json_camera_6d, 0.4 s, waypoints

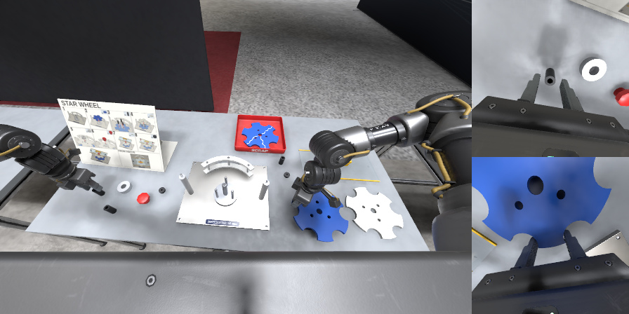R 243 164 621, -1 58 82, -57 67 -48, 51. L -583 125 641, 0 58 81, 100 6 -5, 40. Base. Head 0 54. Camera 640, 0 -58 -81
{"right": {"position": [0.243, 0.164, 0.621], "rotation": [0.825, 0.465, -0.322, -0.565, 0.672, -0.479], "gripper": 0.051}, "left": {"position": [-0.583, 0.125, 0.641], "rotation": [0.079, -0.809, 0.583, 0.997, 0.064, -0.047], "gripper": 0.040}, "base": [0.000, 0.000, 0.000], "head": [-0.001, 0.948]}

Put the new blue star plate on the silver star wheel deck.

{"right": {"position": [0.220, 0.113, 0.549], "rotation": [0.906, 0.342, -0.249, -0.423, 0.738, -0.526], "gripper": 0.041}, "left": {"position": [-0.584, 0.140, 0.662], "rotation": [0.083, -0.809, 0.582, 0.997, 0.067, -0.050], "gripper": 0.040}, "base": [0.000, 0.000, 0.000], "head": [-0.001, 0.948]}
